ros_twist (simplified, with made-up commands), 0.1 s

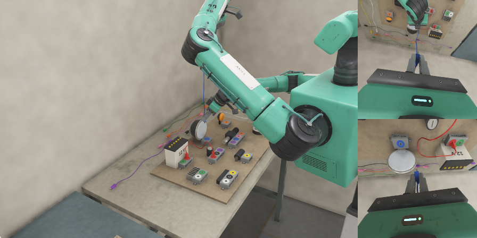R 667 3 1036, 53 27 -81, -45 90 0, 11. L 628 -3 1418, 24 7 -97, -28 96 -1, 11. Base. Camera -281 982 1740, 68 -58 -46, -67 -74 -6

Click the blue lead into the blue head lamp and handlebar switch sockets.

right_twist: {linear: {x: -0.064, y: -0.098, z: 0.050}, angular: {x: 0.02, y: -0.06, z: 0.09}}
right_gripper: {position: 0.000}
left_twist: {linear: {x: 0.032, y: -0.070, z: -0.100}, angular: {x: 0.10, y: -0.07, z: -0.17}}
left_gripper: {position: 0.000}
cmd_vel: {linear: {x: 0.000, y: 0.000}, angular: {z: 0.00}}
